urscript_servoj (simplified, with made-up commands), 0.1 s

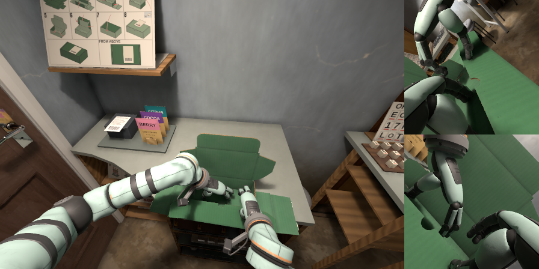R joints 8 14 -39 129 -3 -84 64, 411 -69 851, 42 5 -90, 90 8 43, 40, tips 17 15 104, 17 68 105, 4 68 105. L joints 47 33 -50 102 81 -72 -6, 440 14 814, 13 0 -99, -9 100 -1, 75, tips 11 4 105, 18 -84 105, 3 -84 105. Torso joints 234. Base. Head 8 34. Camera 144 14 1368, 74 11 -66, 14 -99 -2
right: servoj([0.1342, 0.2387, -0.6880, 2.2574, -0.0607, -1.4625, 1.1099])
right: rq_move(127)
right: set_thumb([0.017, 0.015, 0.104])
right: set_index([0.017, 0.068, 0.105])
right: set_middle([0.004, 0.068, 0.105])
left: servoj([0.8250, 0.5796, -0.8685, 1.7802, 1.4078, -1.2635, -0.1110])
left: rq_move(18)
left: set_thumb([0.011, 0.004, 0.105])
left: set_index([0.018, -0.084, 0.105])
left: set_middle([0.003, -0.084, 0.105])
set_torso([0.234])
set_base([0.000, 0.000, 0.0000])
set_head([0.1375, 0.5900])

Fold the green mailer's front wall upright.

right: servoj([0.1340, 0.2814, -0.6800, 2.2324, -0.0760, -1.4072, 1.1236])
right: rq_move(141)
right: set_thumb([0.010, 0.019, 0.104])
right: set_index([0.017, 0.067, 0.105])
left: servoj([0.8077, 0.5726, -0.8674, 1.7558, 1.4071, -1.2386, -0.1498])
left: rq_move(64)
left: set_thumb([0.018, -0.003, 0.106])
left: set_index([0.020, -0.081, 0.106])
left: set_middle([0.003, -0.083, 0.105])
set_base([0.000, 0.000, -0.0002])
